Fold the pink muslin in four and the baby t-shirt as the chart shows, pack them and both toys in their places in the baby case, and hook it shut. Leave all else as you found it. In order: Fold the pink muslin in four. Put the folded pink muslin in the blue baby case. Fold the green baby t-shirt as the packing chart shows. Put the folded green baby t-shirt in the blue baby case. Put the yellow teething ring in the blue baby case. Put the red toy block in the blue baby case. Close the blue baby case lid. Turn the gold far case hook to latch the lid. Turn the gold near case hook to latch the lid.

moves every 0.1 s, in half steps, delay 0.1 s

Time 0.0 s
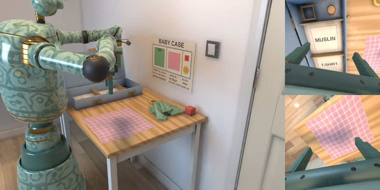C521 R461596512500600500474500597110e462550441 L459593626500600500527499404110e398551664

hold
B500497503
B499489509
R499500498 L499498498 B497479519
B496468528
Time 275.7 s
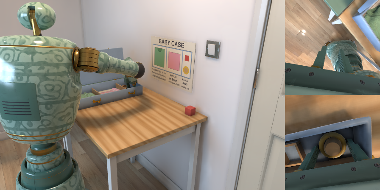C521 R483647640511599508557500418074e493585566 L339611593511599509592493463031e261558581

hold
R499496498
R499492498
R500484500
R500480500
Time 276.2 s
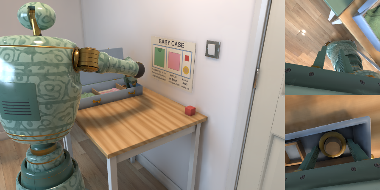C521 R483646640511599508557500418074e493584566 L339611593511599509592493463031e261558581

R500476500
R499472498
R499464498
R501456497
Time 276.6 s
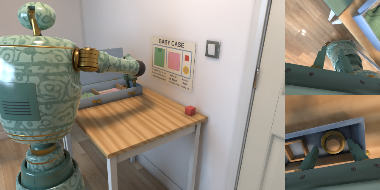C521 R483641640511599508558500418074e494582566 L339611593511599509592493463031e261558581

R501450497
R500446500
R500454500
R501466497
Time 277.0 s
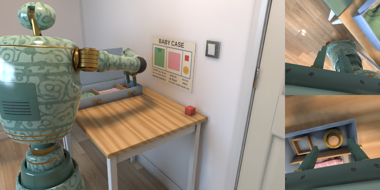C521 R483630640511599508557500418074e496576566 L339611593511599509592493463031e261558581

R501482497
hold
hold
R509492488
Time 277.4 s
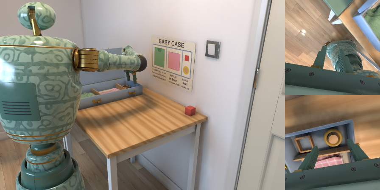C521 R483627640511599508557500418074e496575566 L339611593511599509592493463031e261558581

R523484475501500497500
R539476456
R550472444501500497500
R557474435501500497500
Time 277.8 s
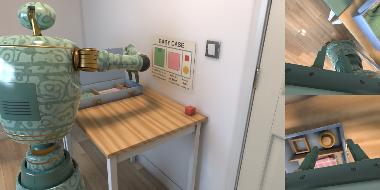C521 R491623632513599509557500418074e503572558 L339611593511599509592493463031e261558581

R559482434501500497500
R559490434501500497500
R558496437501500497500
R559500434501498497500
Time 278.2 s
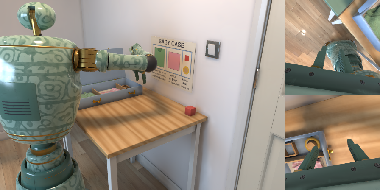C521 R503620618515598511558500418074e511569543 L339611593511599509592493463031e261558581

R560502431502498495500
R564500430502498495500
R566500429502498495500
R566500429
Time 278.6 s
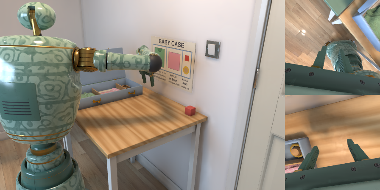C521 R516621604518598513559500419074e515565526 L339611593511599509592493463031e261558581

R566500429501498497500
R566500429502498495500
R564500430502498495500
R563500433502498495500
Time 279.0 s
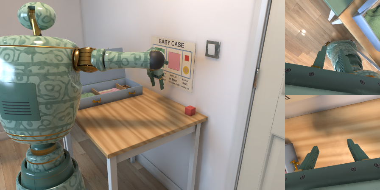C521 R530621590521597515560499420074e516557511 L339611593511599509592493463031e261558581

R562500435
R557500441503498497500
R554500444502498495497
R553504447502498495500
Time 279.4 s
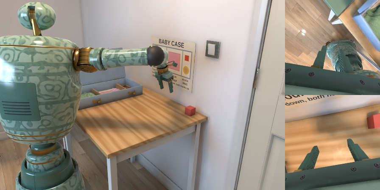C521 R543621577523596517561499421074e514550500 L339611593511599509592493463031e261558581

R551506447e490490465
R554512449503498497500
R554516449
R552520449503498497500
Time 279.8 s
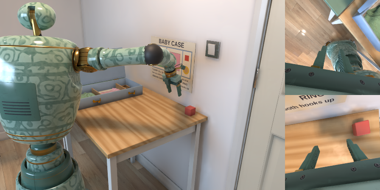C521 R554623566525595519563499422071e512549494 L339611593511599509592493463031e261558581

R550522450503498497500
R547524453503498497500
R545524458504498499500
R540522464504498499500
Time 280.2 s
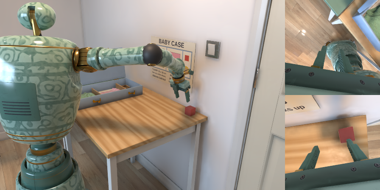C521 R564628557526594521564500423071e511549491 L339611593511599509592493463031e261558581

R532520469503498497500
R522514477
R514508486
hold
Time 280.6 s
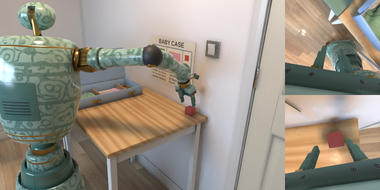C521 R569631552527593523565500424071e511550490 L339611593511599509592493463031e261558581

hold
hold
R502504499500500500497
R502508499500500500496
R504514501
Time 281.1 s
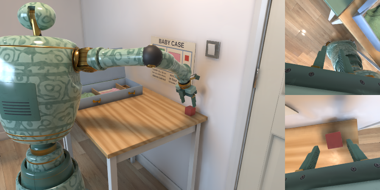C521 R570632552527593523565500424067e511550491 L339611593511599509592493463031e261558581

R506520500500502500496e505516507
R507524502
R508524504
R507524502500502500500
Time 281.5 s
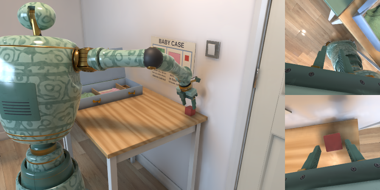C521 R571637552527594523564500423063e512553493 L339611593511599509592493463031e261558581

R507522502500502500495
R506518500
R504510501
R500504500
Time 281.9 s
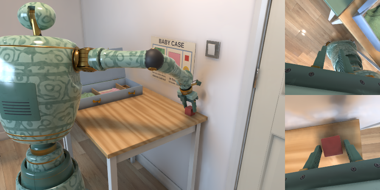C521 R572641552527594522563500423058e513555496 L339611593511599509592493463031e261558581

R500500500
hold
hold
R499500498500502500495
hold
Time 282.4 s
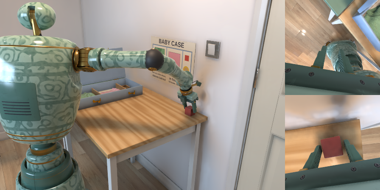C521 R572641553527594522563500423058e513555496 L339611593511599509592493463031e261558581

R500498500500500500500
R500498500500500500495
hold
R499500498500500500495
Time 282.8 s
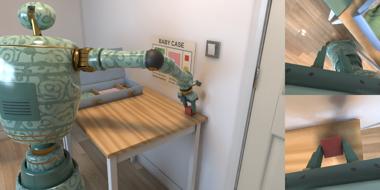C521 R572641553527594522563500422048e513555496 L339611593511599509592493463031e261558581

hold
R500500500500500500495
R500500500
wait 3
R498492501
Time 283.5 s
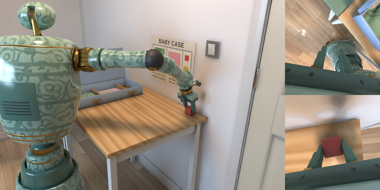C521 R572641553528594522563500422044e513555496 L339611593511599509592493463031e261558581

R494482502
R488470502
R483462506
R481460507
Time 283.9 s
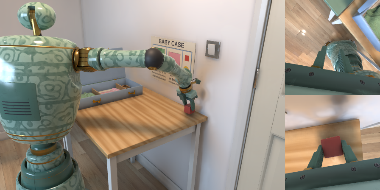C521 R570636553528593522563500422044e512552493 L339611593511599509592493463031e261558581

R480464509
R477472513
R473478518
R467480527
